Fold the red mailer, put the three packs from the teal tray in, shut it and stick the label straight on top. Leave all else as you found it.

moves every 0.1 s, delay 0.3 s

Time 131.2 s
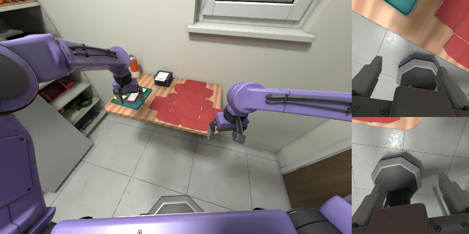C551 R550612310500600500600500505094e618538265 L448609357500600500600500505094e439524279

hold
R500498500 L500498500
R500493500e500493500 L500493500e500493500
R500484500e500484500 L500484500e500484500
R500475500e500476500 L500475500e500476500
R500468500e500471499 L500468499e500471499
R500467500e500470498 L500467499e500470499
R500467500e500470498 L500467500e500470499
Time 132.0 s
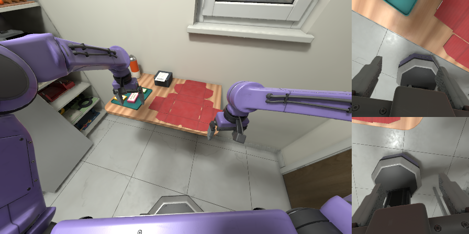C551 R550612310500600500600500505094e618538265 L448609357500600500600500505094e439524279

R500469500e500470499 L500469500e500471500
R500471500e500471500 L500471500e500471500
R500471500e500471500 L500471500e500471500
R500471499e500471500 L500471500e500471500
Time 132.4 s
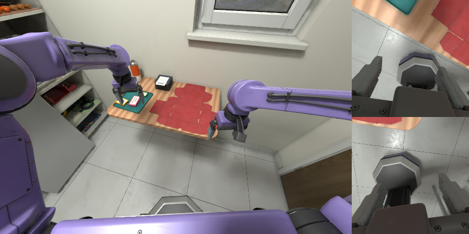C551 R550611310500600500600500505094e618538265 L448608357500600500600500505094e439524279

R500471499e500471500 L500471500e500471500
R500472500e500471500 L500472500e500471500
R500474500e500472501 L500474500e500472501
R500480500e500475503 L500480500e500474502
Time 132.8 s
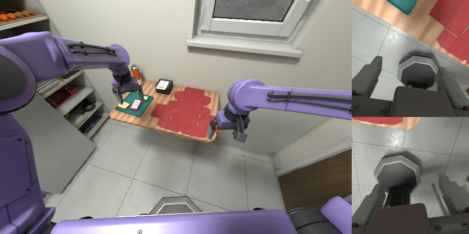C551 R550610310500600500600500505094e618537265 L448608357500600500600500505094e439522278

R500487500 L500487500
hold
hold
hold
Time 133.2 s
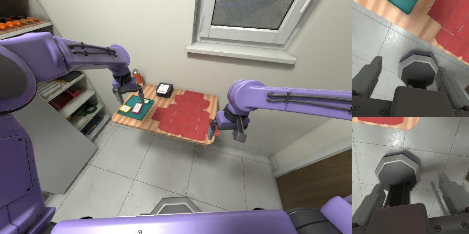C551 R550611310500600500600500505094e618537265 L448608357500600500600500505094e439523279

hold
B508500492
B522500478
L501501502 B539499460
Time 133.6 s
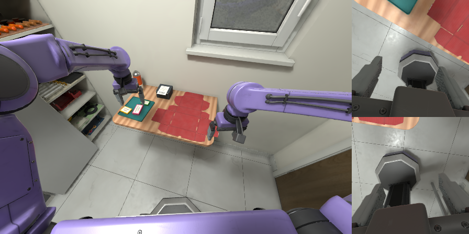C551 R550612310500600500600500505094e618538265 L448609357500600500600500505094e439524279

R502503505 B550498448
L503504506 B557497441
B556497443
B549498451
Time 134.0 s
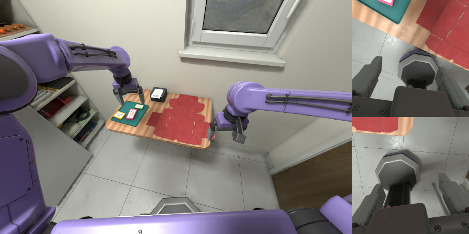C551 R550612311500600501600500505094e618538267 L448609357500600501600499505094e438524277

L500497497 B535499465
B518499482
R498498497 L498497496
L497497495
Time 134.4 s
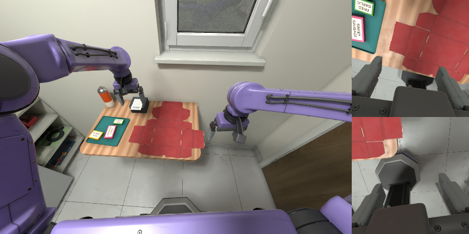C552 R550613310500600500600500505094e618538263 L448610356500600500600500505094e438524275

hold
hold
hold
hold
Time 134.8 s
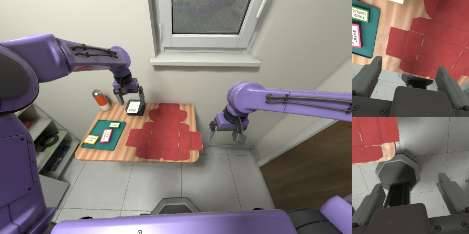C551 R550612310500600500600500505094e618538265 L448609357500600500600500505094e439524279

hold
hold
hold
hold
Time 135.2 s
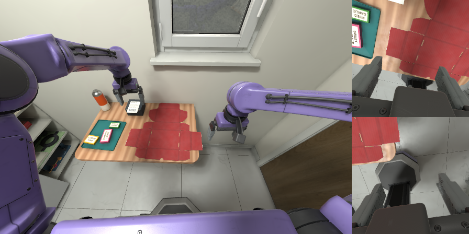C551 R550612310500600500600500505094e618538265 L448609357500600500600500505094e438524279

B500500500
L501502500
L505507499498502500500e497505505
L511518498496506500500e493511511
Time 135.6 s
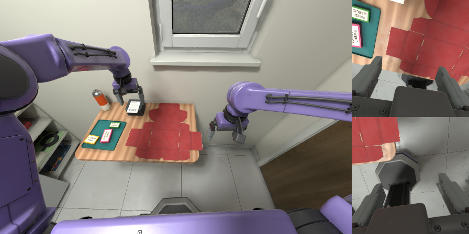C551 R550612310500600500600500505094e618538265 L448609357500600500600500505094e439524279

L520530497494509499500e488520518
L526540497493512499500e483529524
L531547497493514498500e478539528
L533550499494515497500e474548531
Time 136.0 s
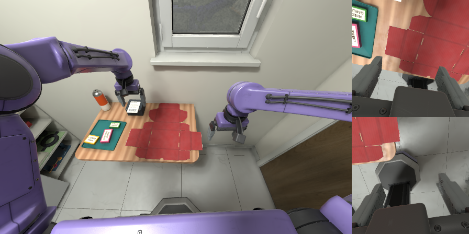C551 R550612310500600500600500505094e618538266 L450612357500600498600500501094e438525281

L531551503497514495500e470556530
L525549508499511494500e468563527
L515546514502506493500e466566521
L502542519504500494500e466567514
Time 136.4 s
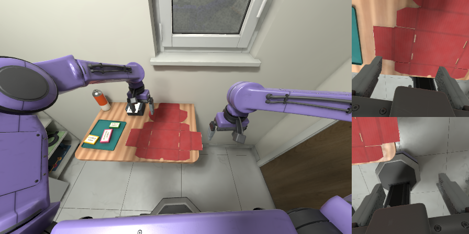C551 R550612310500600500600500505094e618538265 L460627356501599490599497486094e432536289

L488539522506495495500e467564508
L476536523506492497500e469560501
L467532522506490498500e472552497
L464528518505489500500e476544495
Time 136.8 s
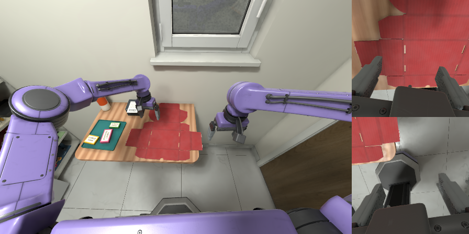C551 R550612310500600500600500505094e618538265 L465641360507599490597491479094e422556296

Re500499500 L466523514504489501500e481535493
L473517509503492501500e487524495
L483510505e491514495
hold
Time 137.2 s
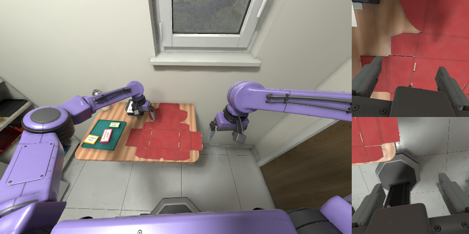C551 R550612310500600500600500505094e618538265 L455651366510599497599490489094e413573296

hold
hold
hold
hold
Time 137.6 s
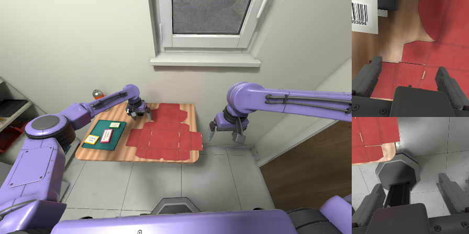C551 R550613310500600500600500505094e618538265 L449655368509600499599491494094e410580295

R499500504
R499501511501500500500e496502507
R497502523501501499500e492503515
R495504535502501499500e488505523
R492507547503501499500e483507531
R488512556504501499500e479511538
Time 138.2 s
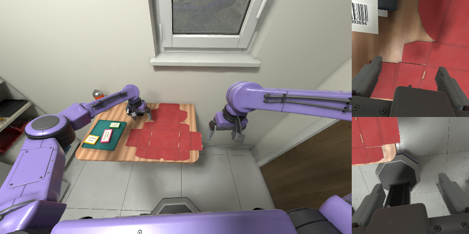C551 R550613312500600501600500505094e618538266 L449655368509600500599491494094e410580295

R483518563504501500500e474517544
R478524566504501500500e470524548
R473531567503501502500e467533550
R469538565502501503500e465541549
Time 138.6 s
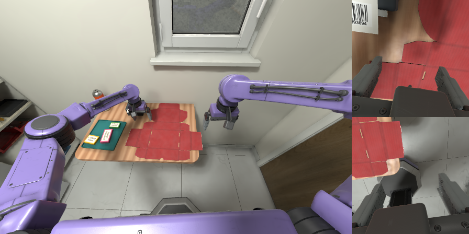C551 R548614324501600503600498504094e613540275 L449655368509600500599491494094e410580295

R466545560501502504500e464548546
R465551552501502505500e465552540
R466555543500503505500e467556533
R469557534499504505500e470556525
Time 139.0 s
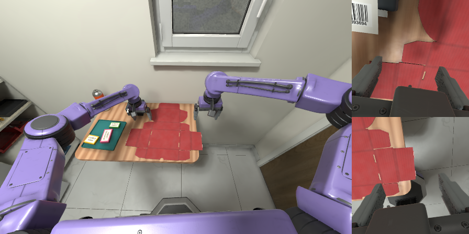C551 R540622345501600505600499503094e603548290 L449655368509600500599491494094e410580295

R473554525498504505500e472552519
R478549517497504505500e476545513
R484540510498504504500e482536508 Le500501500
R489529505498503503500e487526505
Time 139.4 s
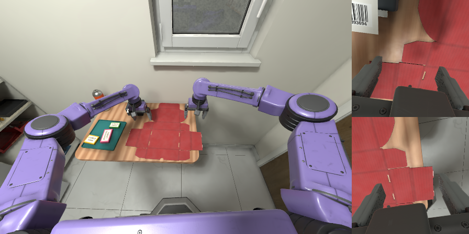C551 R528641361496600503600504499094e591565302 L449655368509600500599491494094e410580295

R494517502e495515501
R497508501
hold
hold
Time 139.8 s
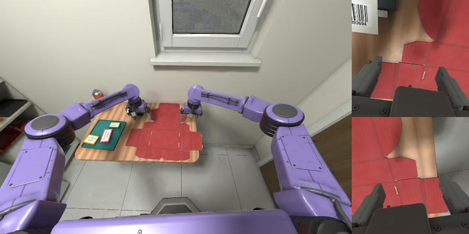C551 R523653364492600500600508495094e584577305 L449655368509600500599491494094e410580295

hold
R500524500501500500460 L500524499500499500460
R500545499501500500460 L501544499500499501460
R500546499500500500460 L501546499500499501462
R500529500500500500481
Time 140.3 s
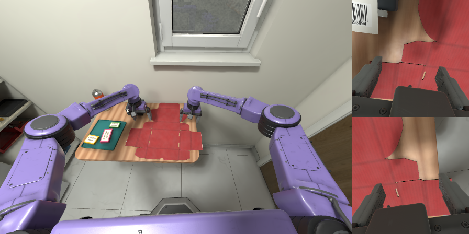C551 R523654364491600500599509495094e584579305 L449654368509600500599491494094e410580295

R500511501 L500511500500500500500
Re500506499
hold
hold
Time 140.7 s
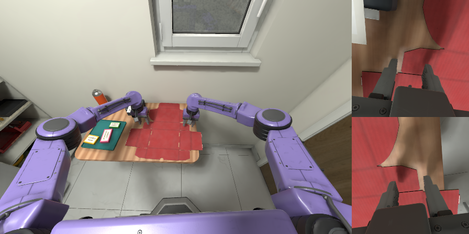C551 R523666364491600500599509495046e581584305 L450666368508600499600492495045e412585295

L500501501
R500500500
hold
hold
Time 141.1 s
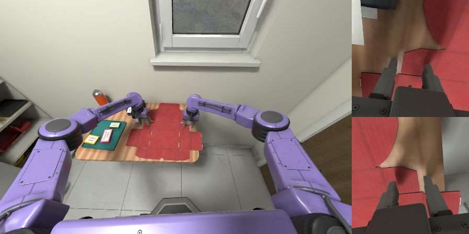C551 R523668364491600501599509495046e581586306 L450667368508600499600492495045e413586296

hold
R500504499500500502500 L500504499500500498500
R499508498500500504500 L501508498500501496500
R499512496500500506500 L501512497500501494500
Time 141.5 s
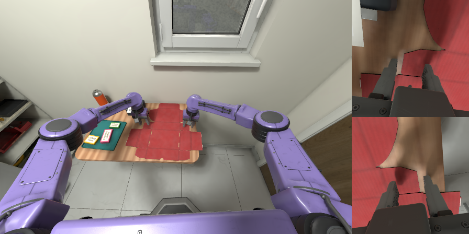C551 R523668364491600501599509495046e581586306 L450668368508600499600492495045e413586296

R499512496501500507500 L501513497500501493500
R500510497
hold
L500504499
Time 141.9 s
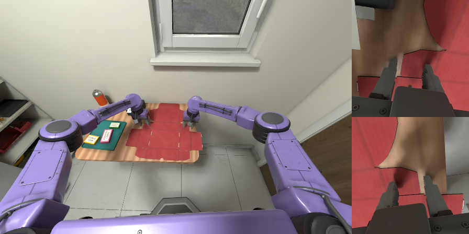C551 R522670364487599501599513495046e583587305 L450670368513599499599487495045e412587295

L500505499500500499500
hold
hold
hold
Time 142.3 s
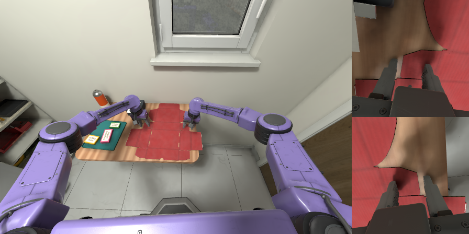C551 R522671364484599502599516495045e584589305 L450671368516599500599484494044e411589295

R497504499499500498500 L502504499499500502500
R495504499499500495500 L505504498499500505500
R491504499499501494500 L509504498500500506500
R488503499499501493500 L512503498500500507500e510500504
R488499499499501488500 L512498498501500512500
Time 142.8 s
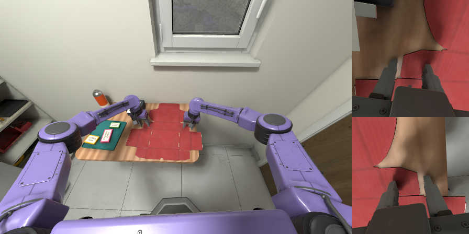C551 R522671364485599502599516495046e584588305 L450671368516599500599484494044e411588295

R491493500498500483500 L508493499501500517500
R492485500499500489500 L507485500501500511500
R491478500500500502500 L509479499500500498500
R489476499501500518500e530496495 L512476498499500482500
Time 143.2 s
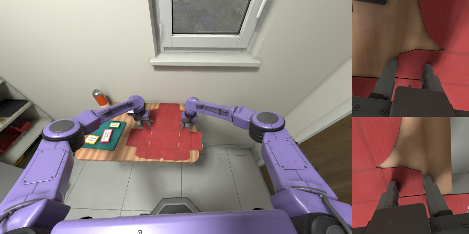C551 R520671363493600501600507494046e578587306 L452671367507600500600493494045e414587296

R489476500502500529500e548504489 L512476498498500471500
R500485499502500536500 L501485500497500464500
R512496499502500537500 L489497501497500463500
R516512499502500531500 L484513502498500469500
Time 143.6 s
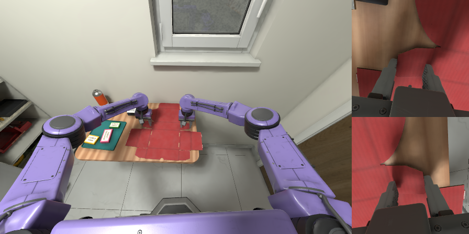C551 R519666363499600500600501494047e575584307 L453666367501600500600499494046e415584297

R513521501502501522500 L487522502499500478500
R503518500502500514500 L497519500500500486500e500523495
R495508501501500509500 L506509499500500491500
R490493501 L510493499
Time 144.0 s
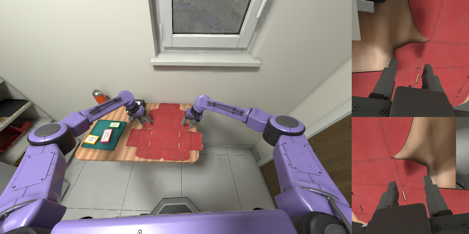C551 R520663363463593502593537495046e593589301 L452663367537593497593463495045e406589292

R488482501500500503500e499497501 L512482499500499497500
R485476500e498494502 L514476499
R480476500 L520476498500500499500
R475480501 L524480499
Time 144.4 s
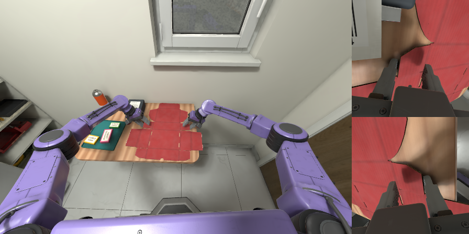C551 R520667363451587503587549496046e597594299 L452667367549587497587451495045e406594290

R471484502 L528484499
R465489502 L534489498e508497505
R460494502 L539494497
R457503502 L543503497
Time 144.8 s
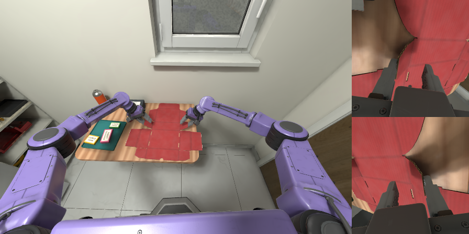C551 R515660363450587503587550495046e595592300 L457660367550587498587450495045e405591291

R458513502 L542513497
R464524502e466515506 L536524498
R473528502 L527529498
R484523501 L516523499
